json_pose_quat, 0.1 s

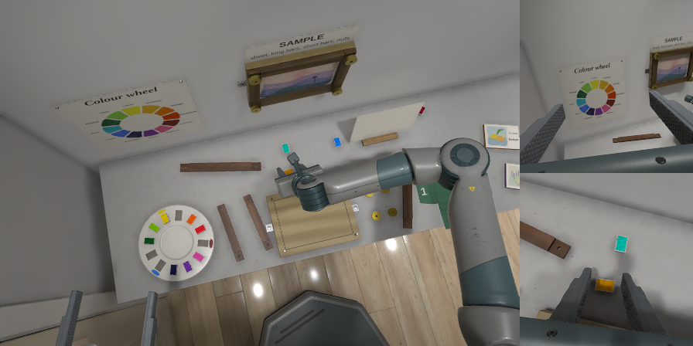R 672 -218 844, 48 -12 -87, -23 -97 0, 46. L 565 264 1270, 81 -55 -21, -55 -83 6, 128. Base. Camera 465 19 2000, 20 -13 -97, -54 -84 0
{"right": {"position": [0.672, -0.218, 0.844], "rotation": [0.031, 0.960, -0.114, 0.256], "gripper": 0.046}, "left": {"position": [0.565, 0.264, 1.270], "rotation": [0.201, 0.749, -0.205, 0.596], "gripper": 0.128}, "base": [0.000, 0.000, 0.000]}

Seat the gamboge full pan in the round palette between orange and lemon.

{"right": {"position": [0.673, -0.217, 0.836], "rotation": [0.032, 0.959, -0.118, 0.255]}, "left": {"rotation": [0.201, 0.750, -0.206, 0.596]}}
